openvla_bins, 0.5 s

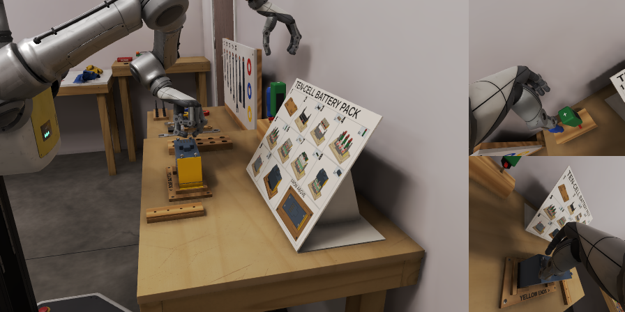R -127 -56 1073, 10 99 6, 94 -7 -33, 4, tips 17 36 122, 18 66 124, 7 47 78, -11 44 70. L 142 -327 1162, 3 92 39, -98 11 -18, 60, tips 12 -13 134, 25 -89 136, 6 -89 135, -11 -89 131. Base. Camera 448, -2 -93 -36

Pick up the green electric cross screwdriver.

129 117 121 130 126 128 12 128 128 128 128 128 128 128 128 129 128 128 129 128 131 130 128 128 128 140 129 126 128 128 130 128 128 130 128 128 128 128 128 128 128
